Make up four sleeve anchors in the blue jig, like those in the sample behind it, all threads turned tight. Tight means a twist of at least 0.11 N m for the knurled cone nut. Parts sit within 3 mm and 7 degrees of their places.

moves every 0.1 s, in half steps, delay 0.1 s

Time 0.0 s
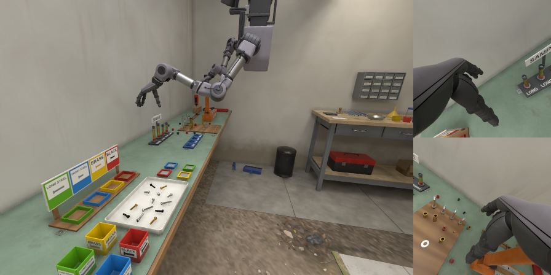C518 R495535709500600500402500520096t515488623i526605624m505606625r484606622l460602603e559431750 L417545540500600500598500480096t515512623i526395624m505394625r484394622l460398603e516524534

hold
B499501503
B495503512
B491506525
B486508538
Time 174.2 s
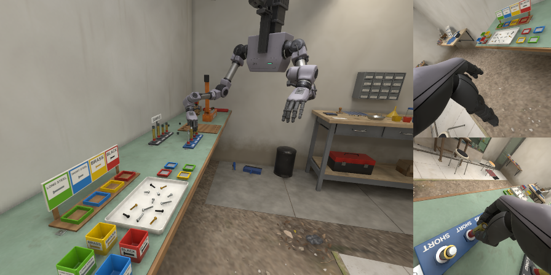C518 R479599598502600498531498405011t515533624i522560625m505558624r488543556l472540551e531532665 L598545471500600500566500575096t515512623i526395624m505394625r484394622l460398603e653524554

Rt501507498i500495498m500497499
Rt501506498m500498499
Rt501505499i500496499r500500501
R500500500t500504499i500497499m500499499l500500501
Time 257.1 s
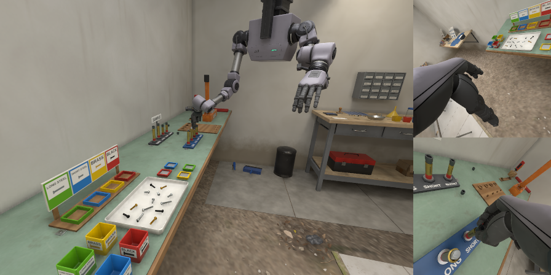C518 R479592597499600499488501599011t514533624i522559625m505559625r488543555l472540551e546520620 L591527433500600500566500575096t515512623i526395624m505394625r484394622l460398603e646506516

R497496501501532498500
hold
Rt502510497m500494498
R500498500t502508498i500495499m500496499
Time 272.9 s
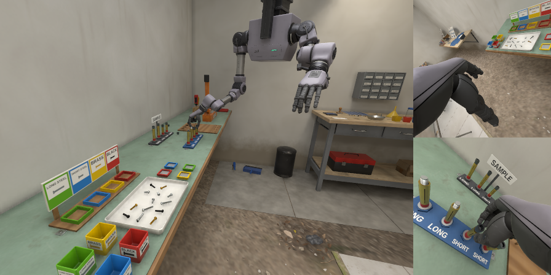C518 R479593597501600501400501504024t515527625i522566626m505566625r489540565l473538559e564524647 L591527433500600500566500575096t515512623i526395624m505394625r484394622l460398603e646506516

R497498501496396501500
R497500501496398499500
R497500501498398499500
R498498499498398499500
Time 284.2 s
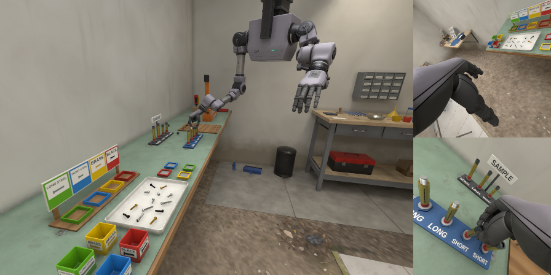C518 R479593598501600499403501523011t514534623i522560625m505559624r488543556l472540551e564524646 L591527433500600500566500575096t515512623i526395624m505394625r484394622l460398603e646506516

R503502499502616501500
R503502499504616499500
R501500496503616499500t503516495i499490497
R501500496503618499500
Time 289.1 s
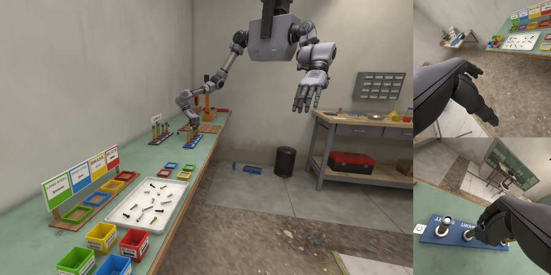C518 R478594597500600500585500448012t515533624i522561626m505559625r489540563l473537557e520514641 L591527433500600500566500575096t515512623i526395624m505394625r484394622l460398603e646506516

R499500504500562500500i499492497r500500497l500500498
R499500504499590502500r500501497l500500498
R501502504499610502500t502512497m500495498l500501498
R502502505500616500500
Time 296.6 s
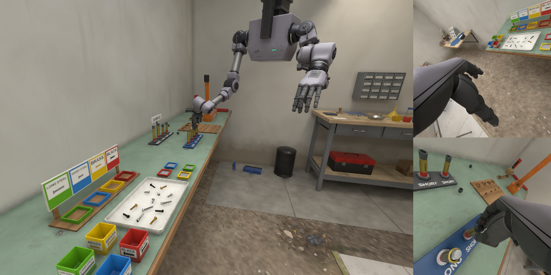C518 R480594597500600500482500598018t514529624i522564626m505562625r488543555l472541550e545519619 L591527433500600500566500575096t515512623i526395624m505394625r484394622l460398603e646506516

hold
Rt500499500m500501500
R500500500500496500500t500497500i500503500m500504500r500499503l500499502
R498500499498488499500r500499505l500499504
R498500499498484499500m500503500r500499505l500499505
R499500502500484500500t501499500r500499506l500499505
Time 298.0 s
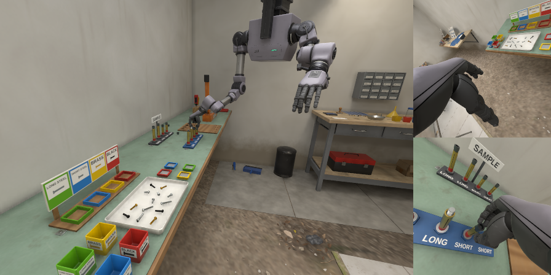C518 R480594597500600501410500543024t515527624i522567625m505566625r489540566l473538560e562524638 L591527433500600500566500575096t515512623i526395624m505394625r484394622l460398603e646506516

hold
Ri500501500
Rt500504500i500498500m500497500
R498502499t500505500i499494500m500495500
Ri499491500
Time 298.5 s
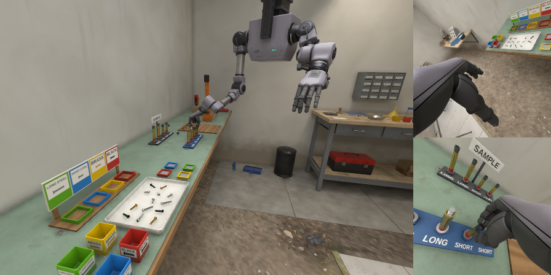C518 R479594597500600500410500544021t515529624i522566625m505565625r489540566l473538560e562524638 L591527433500600500566500575096t515512623i526395624m505394625r484394622l460398603e646506516

Rt500504500i500496500m500495500
Rt500499500i500501500m500495500
R500500500498502499500t500506498i500497499m500498499
R500500500498512499500t502519493i499489496m500493496r500500497l500500498
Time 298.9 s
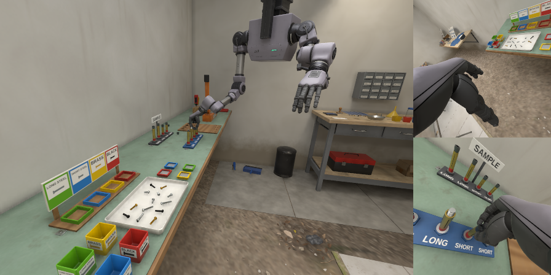C518 R479594597500600500410500544014t515531624i522562625m505559625r489540566l473538560e562524638 L591527433500600500566500575096t515512623i526395624m505394625r484394622l460398603e646506516

R500500500500524500500t503526490i499486495m500491494
R501498498500530500500t503523491r500500497l500500497
R501498498500528500500m500491496r500500497
R501498498502518501500i499487496r500500497l500500498
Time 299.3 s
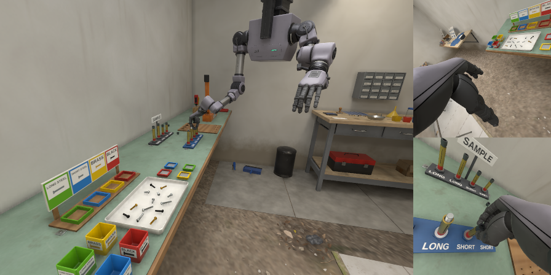C518 R479594597500600499419501559010t514535623i522561625m505559624r489540563l473538557e560524635 L591527433500600500566500575096t515512623i526395624m505394625r484394622l460398603e646506516

Rt505523491i499486495m500489495r500500497l500500498
Rt506526488i499484494m500487493r500501497l500500498
Rt507530486i499483493m500485492l500500498
R500498500500502500500i499482493r500501497l500501498
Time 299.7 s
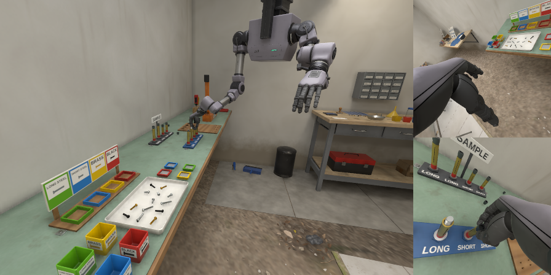C518 R479594597500600500422500563009t513535623i522560625m505559624r488541559l473538554e559524632 L591527433500600500566500575096t515512623i526395624m505394625r484394622l460398603e646506516

R498498499500518500500r500501498l500501498
R498498499500534500500m500486493l500501498
R498498499500526500500
R500498500t509528487i499485493m500487493r500501499l500501499
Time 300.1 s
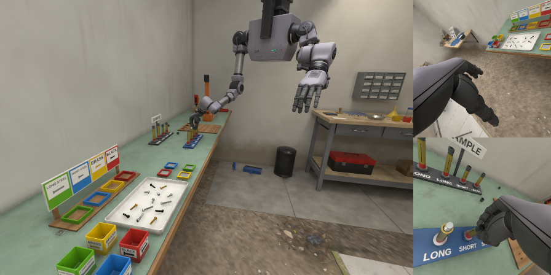C518 R479594597500600500432500574009t512535623i522559625m505559624r488542557l473539552e557523630 L591527433500600500566500575096t515512623i526395624m505394625r484394622l460398603e646506516

hold
Rt509527488i499485494m500487494l500501499
hold
Rt509528487
Ri499484494
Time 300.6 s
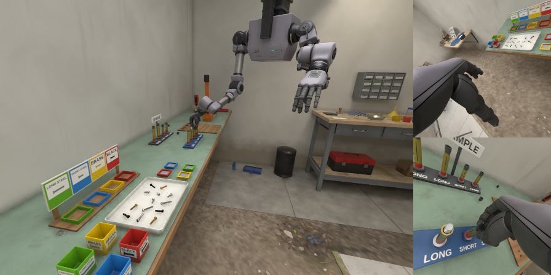C518 R479594597500600500433500574010t513535623i522560625m505559624r488543556l472540551e556523629 L591527433500600500566500575096t515512623i526395624m505394625r484394622l460398603e646506516

R500496500
Rt508527488
hold
hold
R499498497498510499500t508526489m500488494
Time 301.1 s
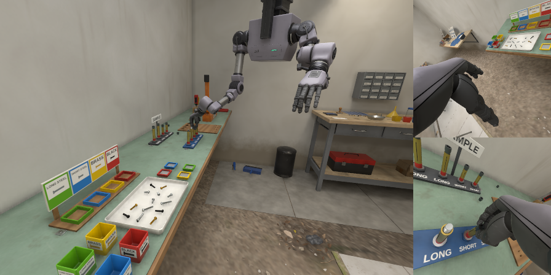C518 R479594597500600500433500574010t514535623i522560625m505559624r488543556l472540551e556523629 L591527433500600500566500575096t515512623i526395624m505394625r484394622l460398603e646506516

R499498497498518499500
R501496498500514500500
R500498500
R500498500
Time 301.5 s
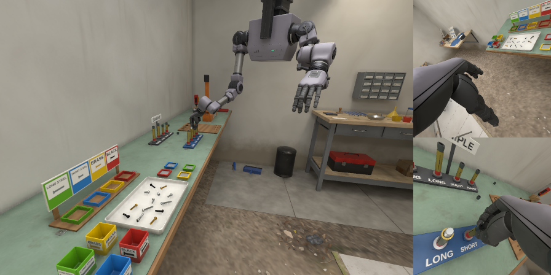C518 R479594597500600500440500580010t514535623i522560625m505559625r488543556l472540551e555523628 L591527433500600500566500575096t515512623i526395624m505394625r484394622l460398603e646506516

hold
Rt508525489i499485494
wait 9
Rt506520493i499489496m500491496
Rt502507498i500496499m500497499
Rt500499500i500501500m500501500
hold
Rt501500500i500501500
Rt501500500m500500499
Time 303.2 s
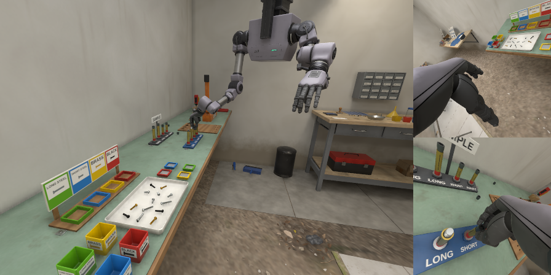C518 R479594597500600500440500580014t514532624i522561625m505561625r488543556l472540551e555523627 L591527433500600500566500575096t515512623i526395624m505394625r484394622l460398603e646506516

Ri500501500m500501500
hold
Rt500500499
Ri500500499
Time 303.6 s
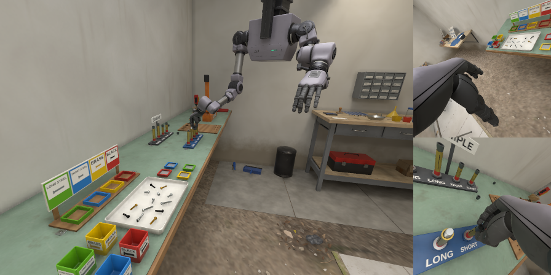C518 R479594597500600500440500580015t515532624i522563626m505562625r488543556l472540551e555523627 L591527433500600500566500575096t515512623i526395624m505394625r484394622l460398603e646506516

hold
hold
Rt500498501i500501500m500501500r500497510l501497509
Rt501503500i500499500m500498499l501497508
R500502500t501510498i500495499m500495498r500499505l500499504
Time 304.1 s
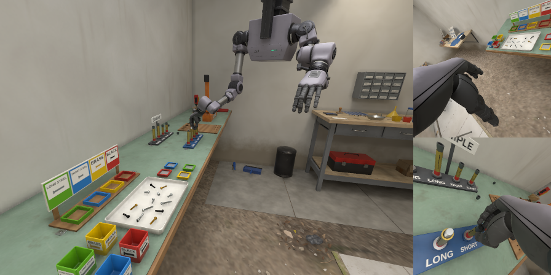C518 R479594597500600500440500580017t515531624i522563625m505562625r489540561l473538555e555523627 L591527433500600500566500575096t515512623i526395624m505394625r484394622l460398603e646506516

Rt502515495i499493498m500493497r500500497l500501498
Rt500499500i500501500m500501500r500500502l500500502
Rt501503500i500499500m500498500r500500501l500500501
Rt501507498i500496499m500496499r500501499l500501499
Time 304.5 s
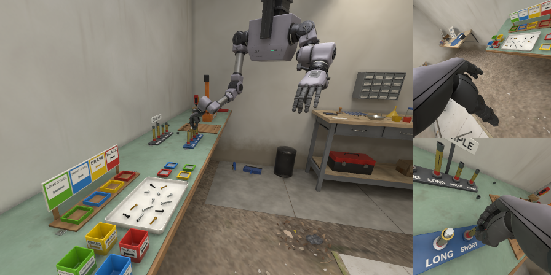C518 R479594597500600500440500580014t515533623i522563625m505561624r489540564l473538558e555523627 L591527433500600500566500575096t515512623i526395624m505394625r484394622l460398603e646506516

Rt500504499i500498499m500498499l500501498
R500498500t500500499i500500499m500500499r500499499l500500499
Rt500499500i500501500m500501500l500499501
R500496500t500499500i500501500m500501500
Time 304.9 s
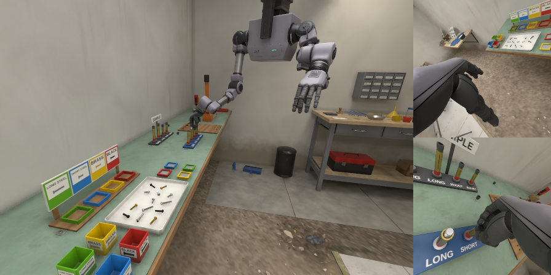C518 R479594597500600500440500580014t515533623i522563624m505561624r489540562l473538556e555523627 L591527433500600500566500575096t515512623i526395624m505394625r484394622l460398603e646506516

R500488500t500499500i500501500m500501500
R500476500t500499500i500502500m500502500
R500468500t500495500i500505500m500505500
R500466500t500492501i501507501m500509501r500500502l500500501
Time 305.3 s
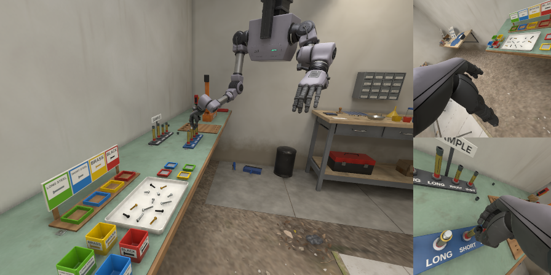C518 R479591597500600499440500580017t515532623i522564624m505563624r489540562l473538557e555523628 L591527433500600500566500575096t515512623i526395624m505394625r484394622l460398603e646506516

R502472501t500492501r500500503l500500502
Rt500494501i500504501
Rm500502500
hold
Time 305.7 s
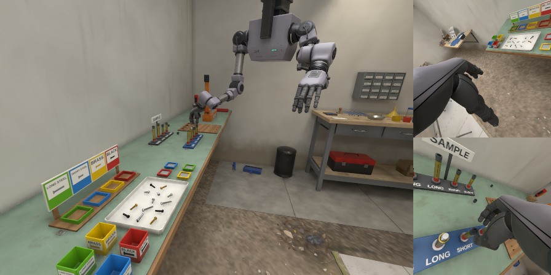C518 R479586597500600500440500580034t515523624i523572625m505571625r489540565l473538559e556523629 L591527433500600500566500575096t515512623i526395624m505394625r484394622l460398603e646506516

hold
B500497498
B503488491
B508476481
B512464470
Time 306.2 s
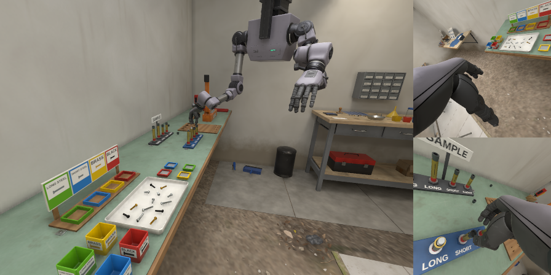C518 R477586600500600500441500581035t515522625i523572626m505572625r489540565l473538559e555523630 L586527435500600500568500574096t515512623i526395624m505394625r484394622l460398603e643506517

R493496502 B514455463
B516446457
B517441452
B518440451
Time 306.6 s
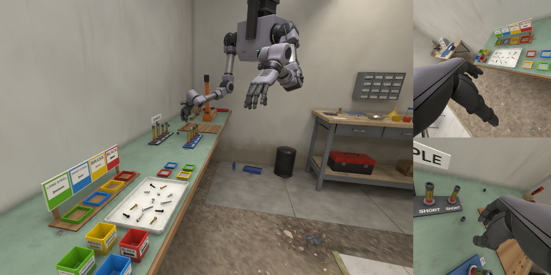C518 R456585626500600500451500587035t515522625i523572626m505572625r489540565l473538559e539523644 L545527448500600500576500565096t515512623i526395624m505394625r484394622l460398603e615506522

B518439450
B517443454
B515450459
B513457465
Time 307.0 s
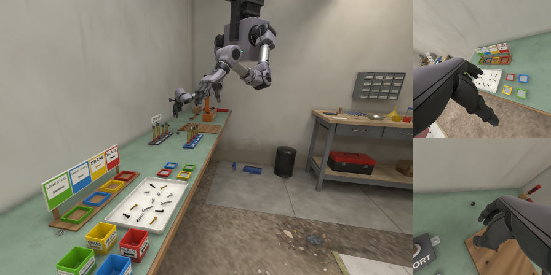C518 R435585660500600500464500593035t515522625i523572626m505572625r489540565l473538559e520523666 L498527472500600500584500554096t515512623i526395624m505394625r484394622l460398603e577506535

B510468474
B506479483
B502492493
hold
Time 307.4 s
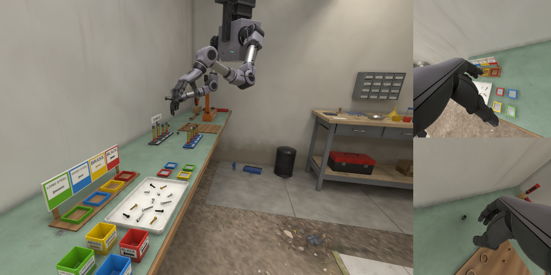C518 R427585678500600500471500596035t515522625i523572626m505572625r489540565l473538559e511523680 L476527486500600500588500548096t515512623i526395624m505394625r484394622l460398603e557506545

hold
hold
hold
hold
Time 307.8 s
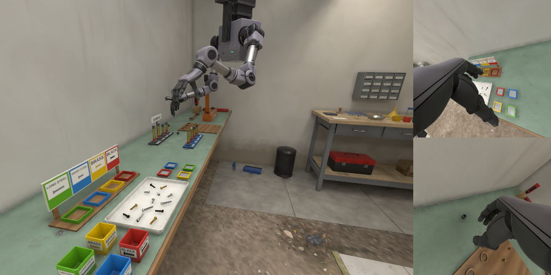C518 R427585677500600500471500596035t515522625i523572626m505572625r489540565l473538559e511523680 L477527485500600500588500548096t515512623i526395624m505394625r484394622l460398603e557506545

hold
R498488499500494500500
R492478504500486500500
R478496520500470500500
R461524539500456500500
